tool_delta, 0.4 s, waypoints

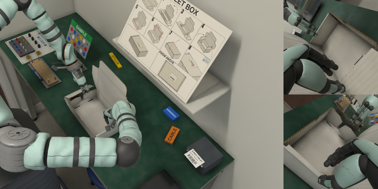R -67 1126 776, 5 100 -4, -58 6 81, 25, tips 12 24 105, 18 54 105, 3 69 110. L -211 1114 965, 10 99 14, -64 -4 77, 27, tips 11 -19 107, 20 -59 109, 3 -58 108. Base. Camera 1216, 5 76 65, 100 -6 0

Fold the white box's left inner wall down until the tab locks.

R500573513494502504528t500482500i500518500m500503495 L506518482516479489554t502527497i499473496m500472498 B500500500
